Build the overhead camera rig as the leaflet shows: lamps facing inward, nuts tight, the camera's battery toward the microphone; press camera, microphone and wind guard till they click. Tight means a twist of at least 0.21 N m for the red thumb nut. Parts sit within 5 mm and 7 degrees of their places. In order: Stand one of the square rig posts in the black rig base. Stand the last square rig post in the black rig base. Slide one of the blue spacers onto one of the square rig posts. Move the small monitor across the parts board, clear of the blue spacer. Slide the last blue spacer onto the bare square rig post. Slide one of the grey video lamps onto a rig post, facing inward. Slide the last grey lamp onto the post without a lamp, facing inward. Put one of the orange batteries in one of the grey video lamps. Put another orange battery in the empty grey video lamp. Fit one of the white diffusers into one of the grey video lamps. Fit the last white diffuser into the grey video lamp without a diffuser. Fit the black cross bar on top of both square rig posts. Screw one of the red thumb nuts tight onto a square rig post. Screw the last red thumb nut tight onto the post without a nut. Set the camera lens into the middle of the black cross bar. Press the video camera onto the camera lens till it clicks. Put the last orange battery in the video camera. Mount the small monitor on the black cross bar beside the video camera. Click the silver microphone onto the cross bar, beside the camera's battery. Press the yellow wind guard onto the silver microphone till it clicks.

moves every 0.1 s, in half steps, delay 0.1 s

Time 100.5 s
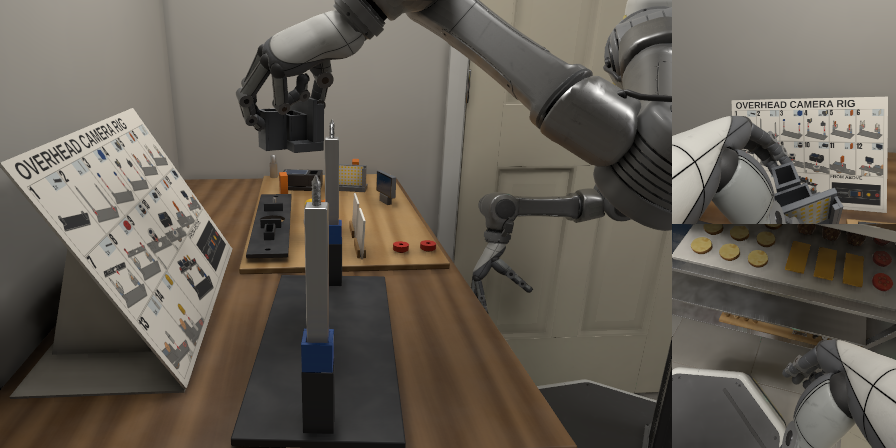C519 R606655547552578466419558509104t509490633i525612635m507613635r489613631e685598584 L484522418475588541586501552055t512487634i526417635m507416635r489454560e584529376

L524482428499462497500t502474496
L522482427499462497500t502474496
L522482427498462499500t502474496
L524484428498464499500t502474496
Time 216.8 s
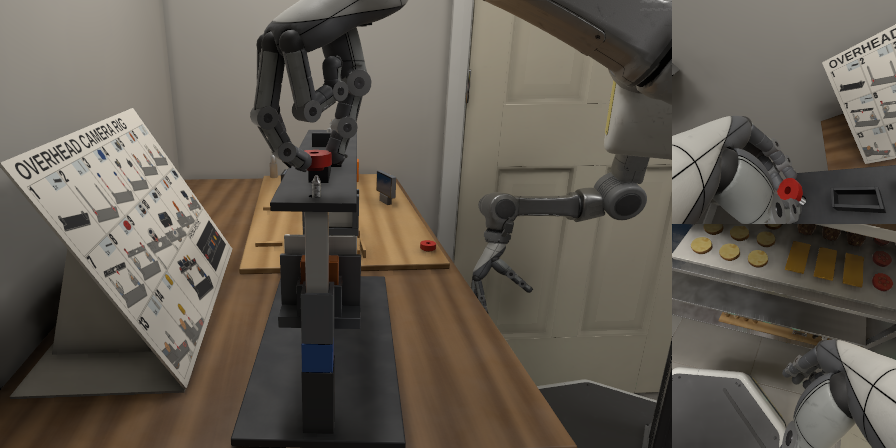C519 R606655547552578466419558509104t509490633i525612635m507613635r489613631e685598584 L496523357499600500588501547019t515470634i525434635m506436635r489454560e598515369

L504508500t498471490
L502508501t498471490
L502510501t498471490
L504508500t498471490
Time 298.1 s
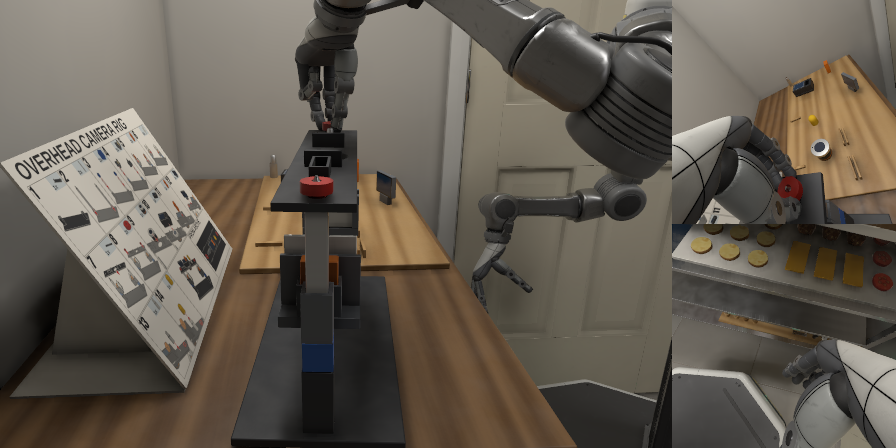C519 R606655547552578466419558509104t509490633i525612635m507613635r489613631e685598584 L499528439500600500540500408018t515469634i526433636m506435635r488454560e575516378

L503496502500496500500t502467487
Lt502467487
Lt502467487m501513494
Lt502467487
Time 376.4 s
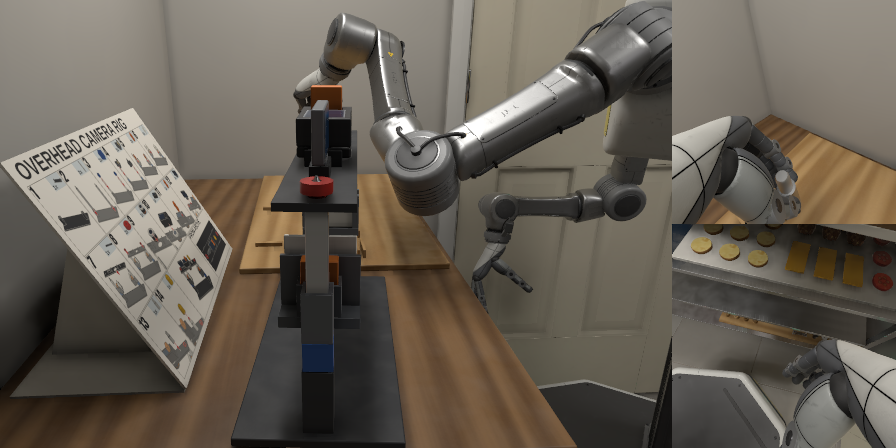C519 R606655547552578466419558509104t509490633i525612635m507613635r489613631e685598584 L496542542520590539588501453013t516467634i525438635m507436635r489453560e535548441

L552454419498520499500t501475492m499514493
L548454414499520497500t501475492i498510496
L541456410499520497500t501475492
L533458408499522497500t501476492
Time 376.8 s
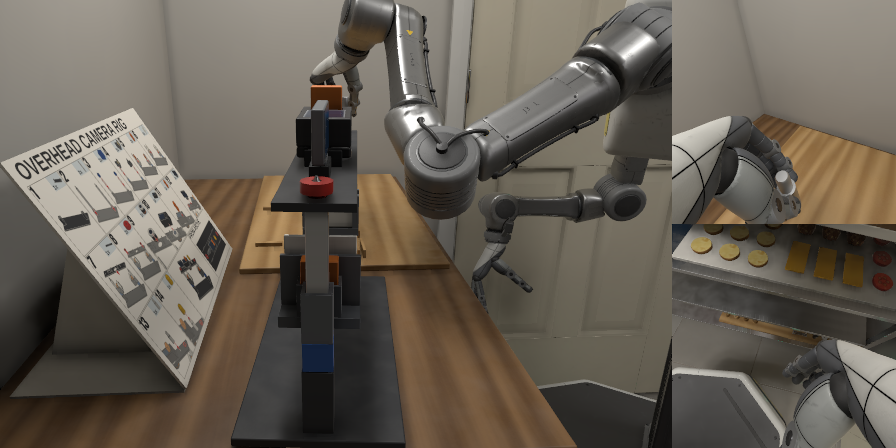C519 R606655547552578466419558509104t509490633i525612635m507613635r489613631e685598584 L506533523525590536581501441013t516467634i525438635m507436635r489453560e539543424

L523458405498522499500t501475491
L511460402498522499500t501475491
L500464401499522497500t501475492m499515493
L491466397499522497500t501476492
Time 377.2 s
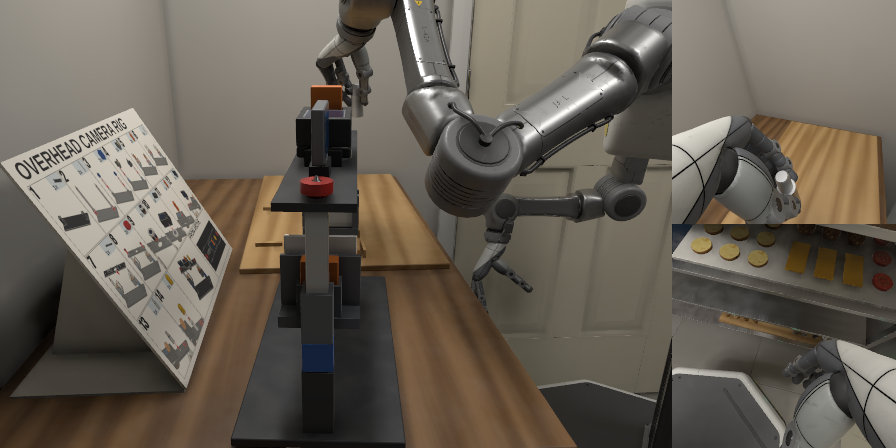C519 R606655547552578466419558509104t509490633i525612635m507613635r489613631e685598584 L509525501530590531571501429013t516467634i525438635m507436635r489453560e546537409

L486468397498522499500t501476491e520480463
L485468399498522499500t501475491e517486471
L485470399498522499500t501475491
L485468399498522499500t501476492e516460465
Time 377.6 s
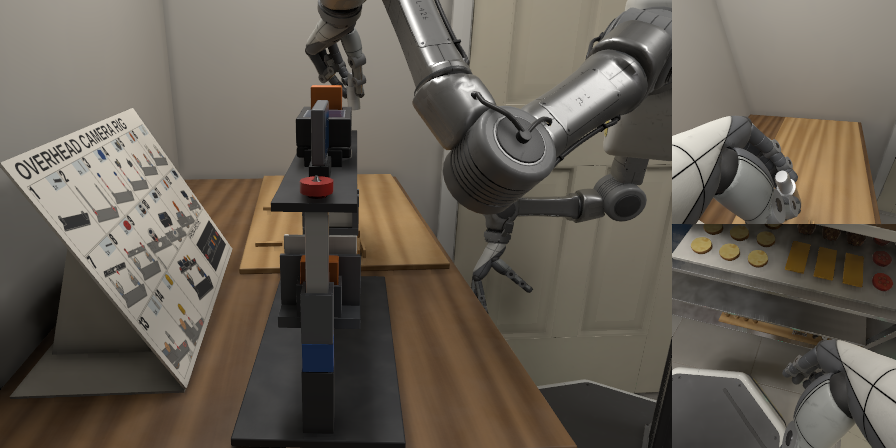C519 R606655548552578466419558509104t509490633i525612635m507613635r489613631e685598584 L506519479535590526559500419013t516467634i525438635m507436636r489453560e550533402

L485468399498522499500t501476491e523430449
L485468399500522500500t501476491e526420448
L487468400500522500500t501476491e525420457
L487468400497520501500t500476492e527412462
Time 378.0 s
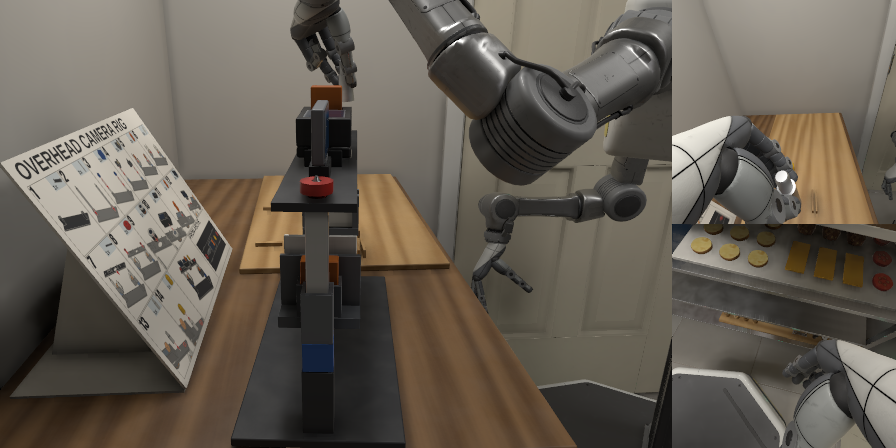C519 R606655547552578466419558509104t509490633i525612635m507613635r489613631e685599584 L503513456539590520544501410013t516467634i525438635m507436635r489453560e556518391

L485468399497520501500t500476492m498515492e525400469
L487472400500522500500t500476492i498509497e521396480
L487478400500522500500t500476492e513404494
L487494411497518501500t500476492e502430504
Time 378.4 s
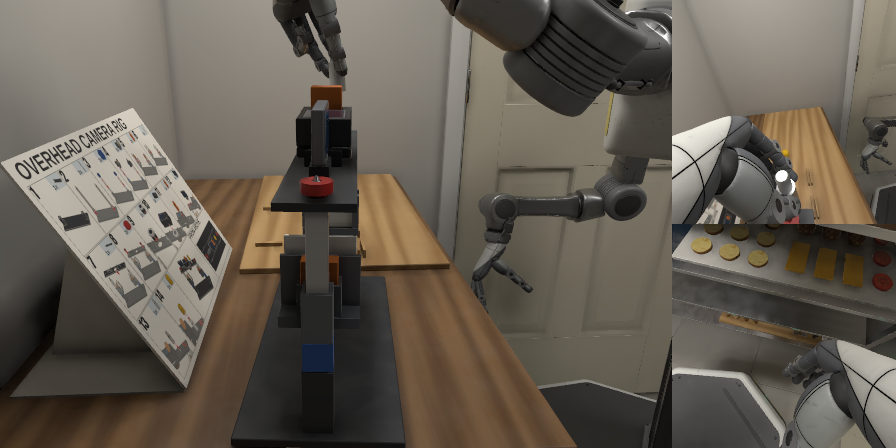C519 R606655547552578466419558509104t509490633i525612635m507613635r489613631e685599584 L500508434542590514530501404013t516467634i525438635m505437635r489453560e561498387

L491518432497514501500t500476492e500460504
L498536457t500476492e498488499
L502542480497504501500t500476492
L503530495t499476492
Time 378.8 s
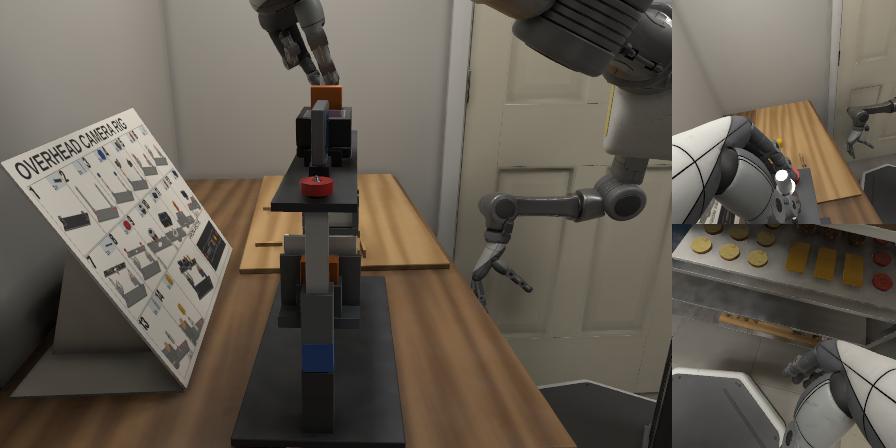C519 R606655547552578466419558509104t509490633i525612635m507613635r489613631e685598584 L498515424542590510523500403013t516467634i525438635m505437635r489453560e562494386

L503512502t499476492
L505500503500500500500t499476492
Lt499476492
Lt499476491i499510496
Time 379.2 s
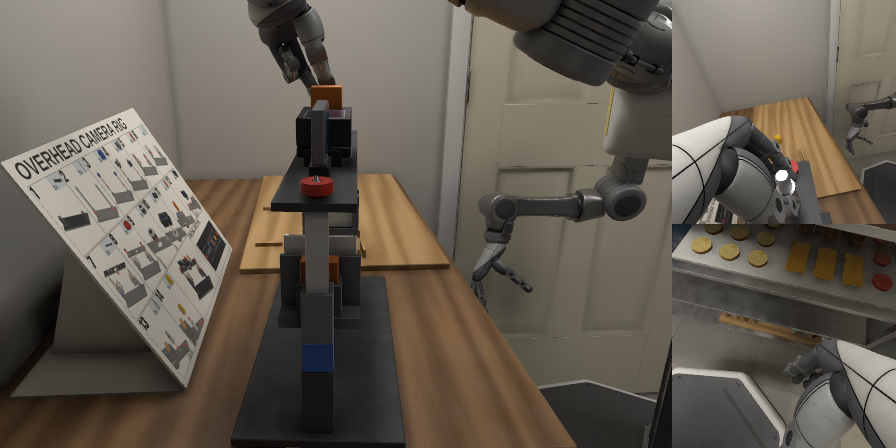C519 R606655548552578466419558509104t509490633i525612635m507613635r489613631e685598584 L498516424542590510523500403013t516467634i525438635m505437635r489453560e562495386

Lt498476491
Lt498476492
L502496504t498476492i498509497m501515492
Lt497480493i498507497m501514493
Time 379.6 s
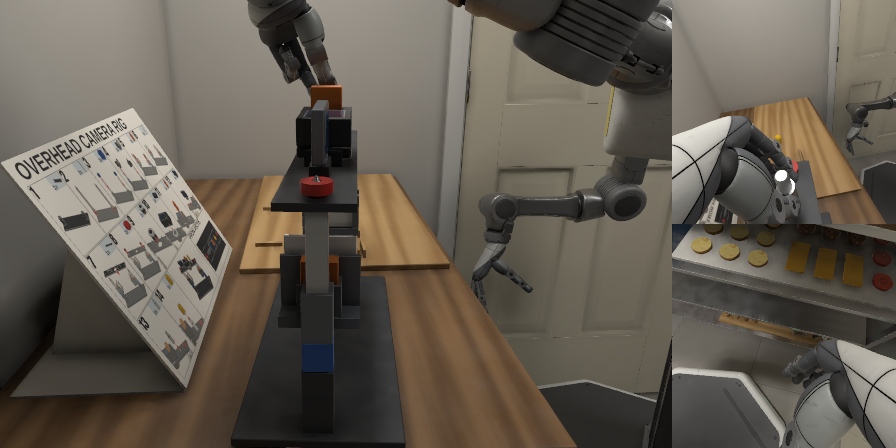C519 R606655547552578466419558509104t509490633i525612635m507613635r489613631e685598584 L498516424542590510523500403013t516467634i526438635m506437635r489453560e562495386

Lt497483495i498505498m501512494
Lt497483495
Lt497483495
L506498501t497482495
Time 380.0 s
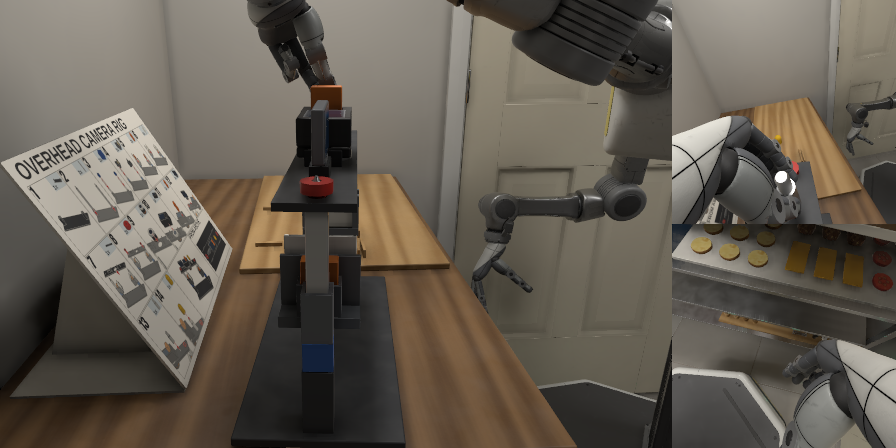C519 R606655547552578466419558509104t509490633i525612635m507613635r489613631e685598584 L498516424542590510523500403014t516467634i526438635m507437635r489453560e562495386

L507502500500500507500t497482495
L511504497501500514500t497482495
L511502497501500514500t497482495
L508500498500500512500t497481494e515510490
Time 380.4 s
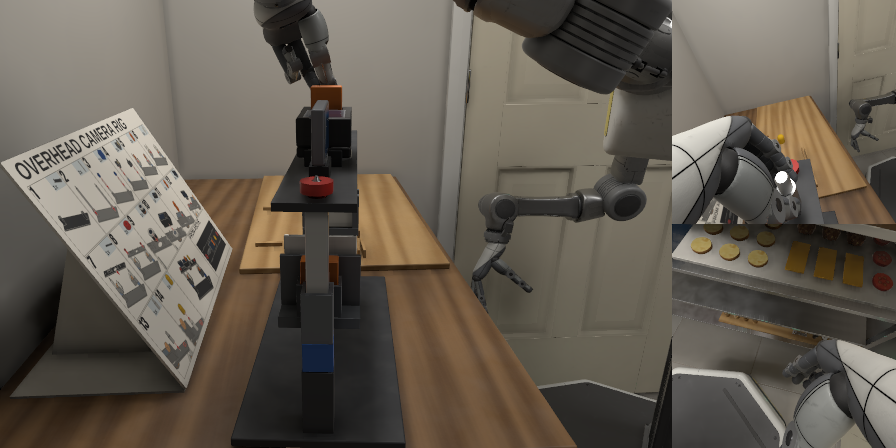C519 R606655547552578466419558509104t509490633i525612635m507613635r489613631e685598584 L499517424535593510523502403014t516468635i526438635m507437635r489453560e565498384

Lt497480493i499506498m499513494
Lt497480493
Lt497480493
L504498500t497480493
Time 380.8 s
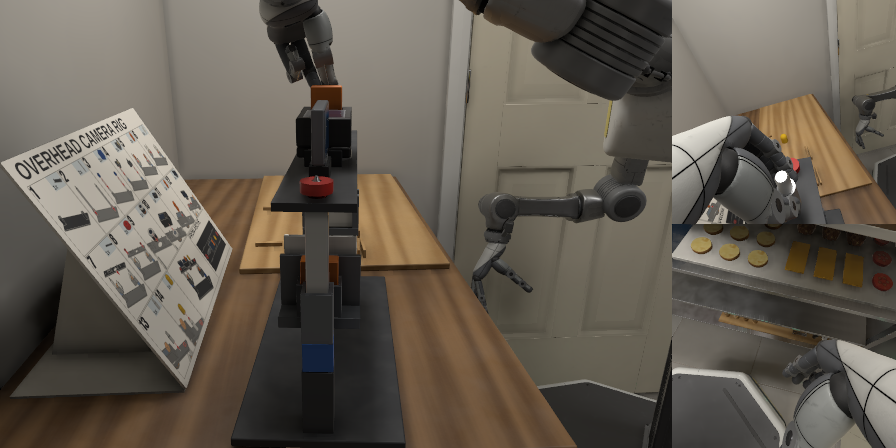C519 R606655548552578466419558509104t509490633i525612635m507613635r489613631e685599584 L498517423533594510523503403013t516467634i526438635m507436635r489453560e566498383

Lt497480494
L504500500t497481494
L504504500t497481494
L503506502t497480494
L503508502t497480494
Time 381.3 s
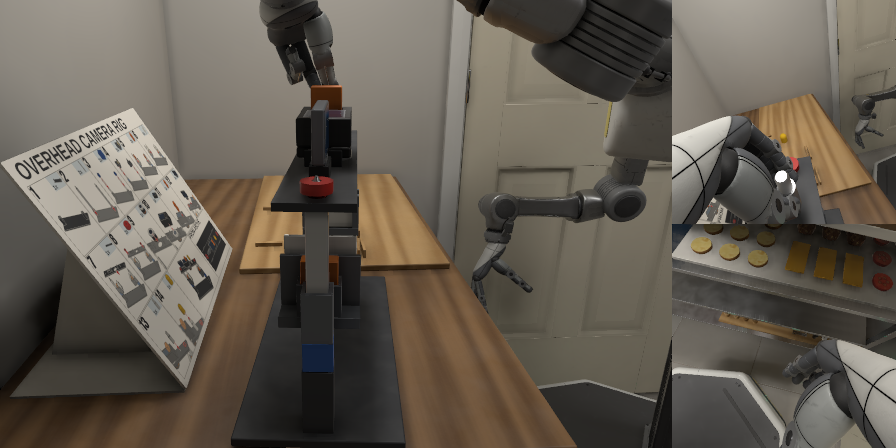C519 R606655547552578466419558509104t509490633i525612635m507613635r489613631e685599584 L499518423533594510523503403013t516467634i526438635m507436635r489453560e566499383

L504508500t497480494
L504508500t497480493
L504506500t497480493
L503506502t497480493
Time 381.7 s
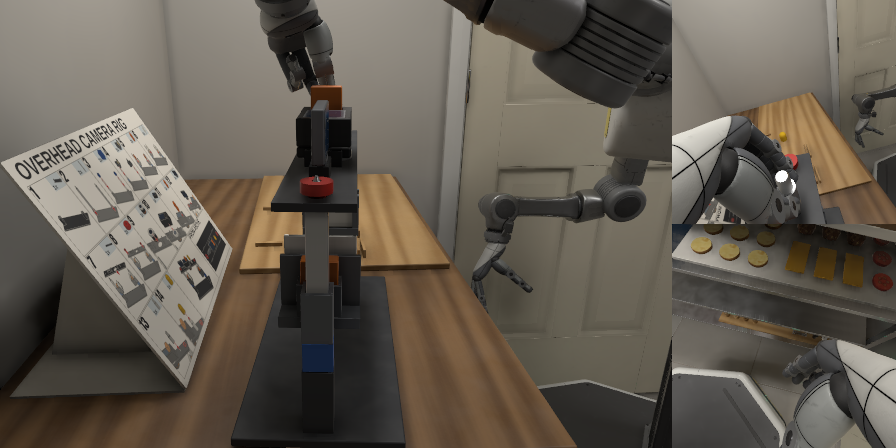C519 R606655547552578466419558509104t509490633i525612635m507613635r489613631e685599584 L499521423533594510523503403013t516467634i526438635m507436635r489453560e566501382

L503508502t497481494m499514493
L504508500t497481494
L504508500t497481494
L503508502t497480494
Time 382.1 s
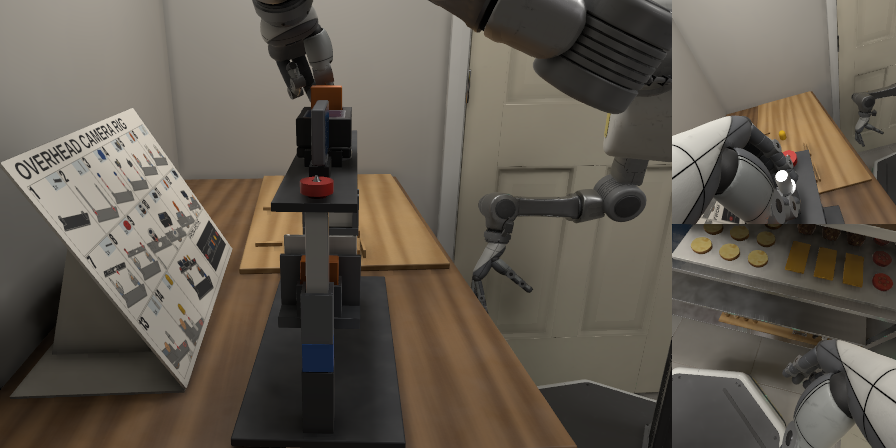C519 R606655547552578466419558509104t509490633i525612635m507613635r489613631e685599584 L499523423533594510523503403013t516467634i526438635m507437635r489453560e566502382

L504510500t497478493i498507498
L504512500t498475492i498507498m498515493
L502498501t498475492
Lt497476492m499515493
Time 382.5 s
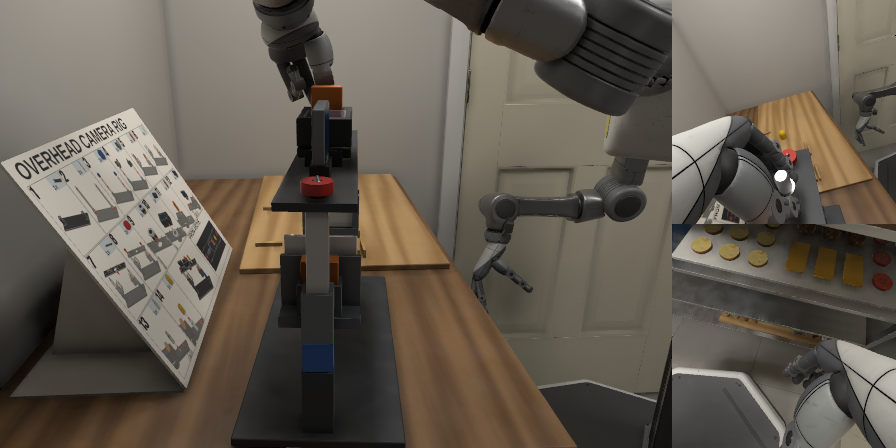C519 R606655548552578466419558509104t509490633i525612635m507613635r489613631e685599584 L499523424533594510523503403013t516467634i526439635m506437635r489453560e566502382

Lt497476491i498508497m500516492
L504498500t497476491
Lt497476491
Lt497476491m500515492
L504498500t498486496i499504498m500509496
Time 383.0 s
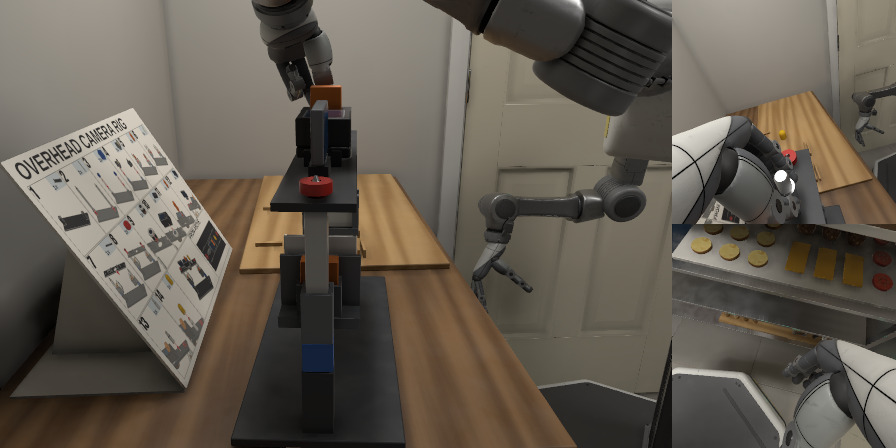C519 R606655547552578466419558509104t509490633i525612635m507613635r489613631e685599584 L498523424533594510523503403013t516467634i525439635m507437635r489453560e566502382

L504496500t500499500i500501500m500501500
Lt500501500i500499500m499500500
Lm499500500
L500488500i500499500m500499500
L495470497t500501500i500499500
L490450497t499504500i500496500m500496500
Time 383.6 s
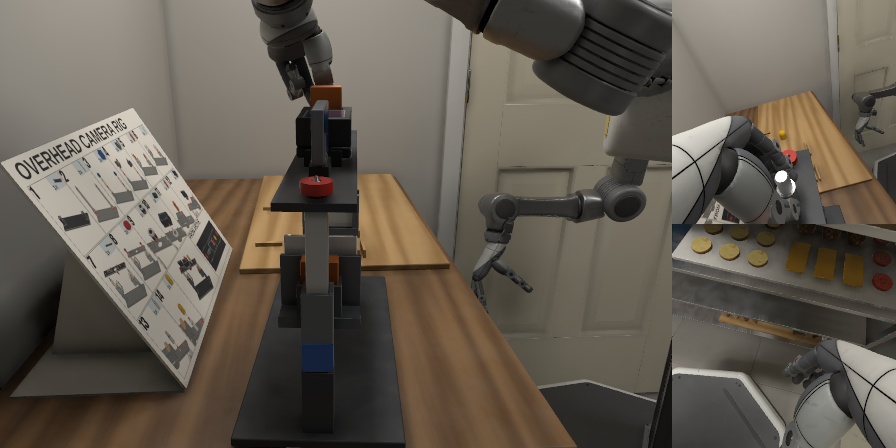C519 R606655547552578466419558509104t509490633i525612635m507613635r489613631e685599584 L498520423533594510523503403018t515469634i526435636m506435635r489453560e565500383

L487432499t499507500i499489499m500491500r500502505
L481440517498496503500t499509500i500487500m500488500r500503507
L473478549496488507500t499509500i500487500m500488500r500503507e487470513
L465516575496482507500t499509500i500489500m500489500r500501506
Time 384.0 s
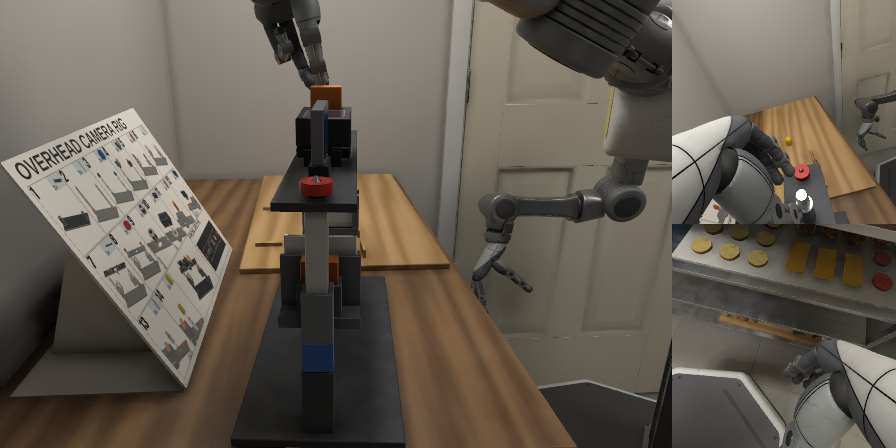C519 R606655548552578466419558509104t509490633i525612635m507613635r489613631e685599584 L493510426531594510525502403037t514477634i525424635m506424635r489456566e561491387

L463534583498478508500t499505500i500493500
L462542584498478511500t500502500
L463544583498480511500r500500501
L465544584498480511500
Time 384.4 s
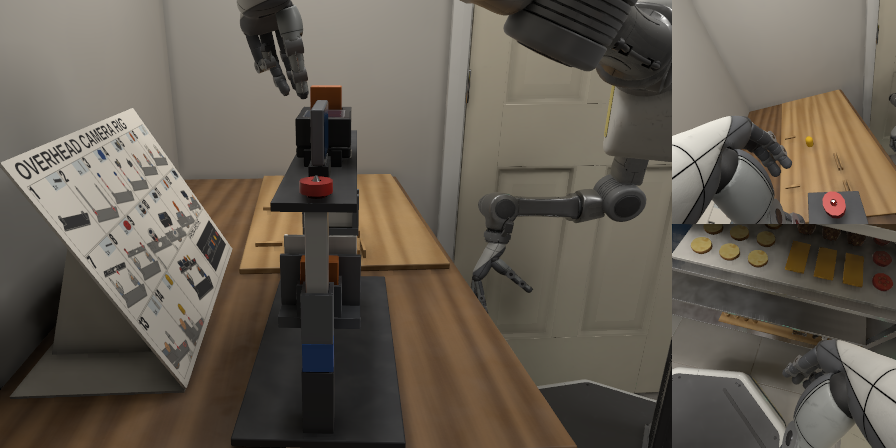C519 R606655547552578466419558509104t509490633i525612635m507613635r489613631e685599584 L483519445524596511541500409052t513484634i526415635m506416635r489456571e558494389

L467544585498478511500
L469546584496478511500
L475548585496480511500
L484552586497480510500
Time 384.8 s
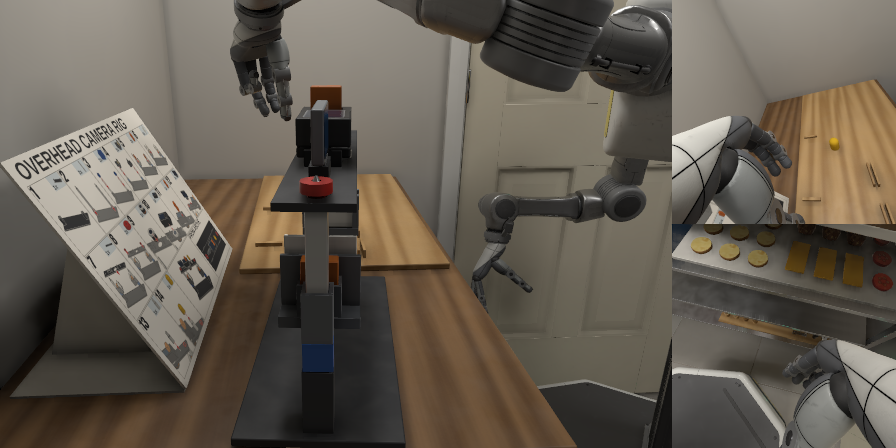C519 R606655547552578466419558509104t509490633i525612635m507613635r489613631e685599584 L476528461518598510553500415052t513483634i526415635m506416635r489456571e552500393

L495556588497480510500
L506558585497480510500
L516560584497482510500
L524562581497482510500
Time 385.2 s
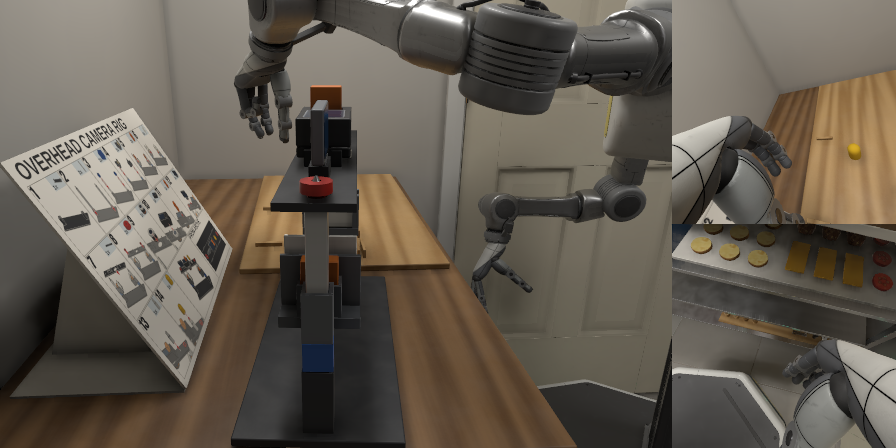C519 R606655547552578466419558509104t509490633i525612635m507613635r489613631e685599584 L474541479511599509565499424052t513483634i526415635m506416635r489456571e548508397

L529562582496482507500
L530562580496482507500
L530562580496482507500
L530562580496484507500
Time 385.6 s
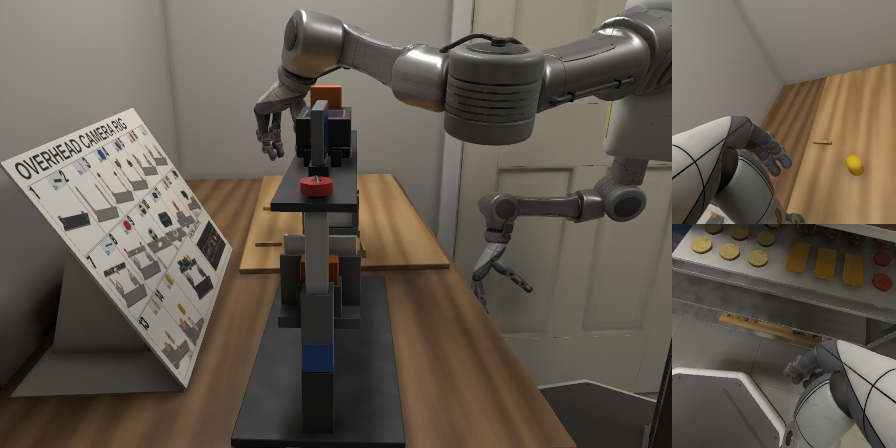C519 R606655547552578466419558509104t509490633i525612635m507613635r489613631e685599584 L479555496505600506575500433052t513483634i526415635m506416635r489456571e544519404

L530562580494484506500
L528556575494484506500
L525548564495486504500
L521540552496488502500
